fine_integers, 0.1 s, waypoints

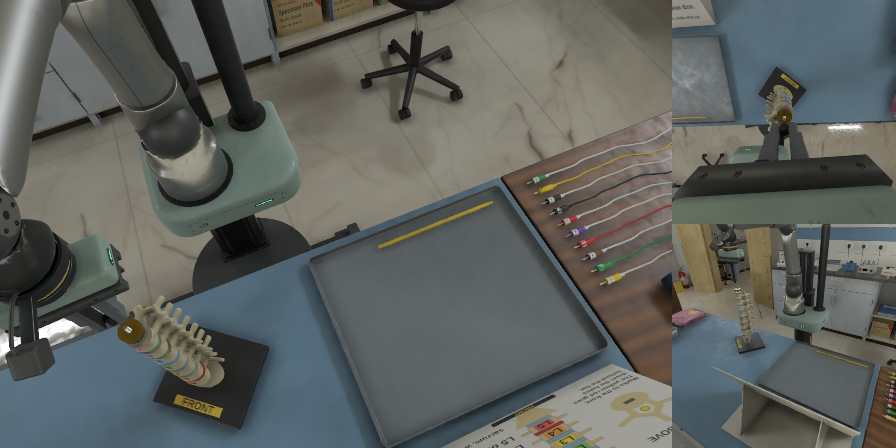R 462 -95 396, -1 0 -100, 5 -100 0, 13. Base. Camera 732 114 904, -47 12 -87, 37 92 -7
46211,-9468,39638,-31405,-769,167,1321,0,0,0

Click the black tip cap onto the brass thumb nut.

46136,-9654,37438,-31405,-760,171,0,-1,-63,2
